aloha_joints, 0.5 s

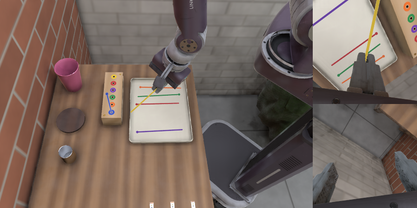R joints -30 23 32 86 0 39 30, 413 15 247, 0 0 -100, 0 100 0, 94. L joints 29 28 44 120 1 -27 -116, 301 325 123, 23 14 -96, 97 5 24, 3. Torso joints 866. Camera 45 654 695, 33 -42 -85, -73 -68 5
[0.505, 0.482, 0.762, 2.097, 0.018, -0.476, -2.028, 0.03, -0.524, 0.397, 0.565, 1.507, -0.001, 0.675, 0.524, 1.00, 0.866]

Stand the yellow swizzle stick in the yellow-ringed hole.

[0.425, 0.394, 0.858, 2.120, 0.034, -0.829, -1.516, 0.00, -0.523, 0.396, 0.566, 1.507, 0.000, 0.674, 0.523, 1.00, 0.866]
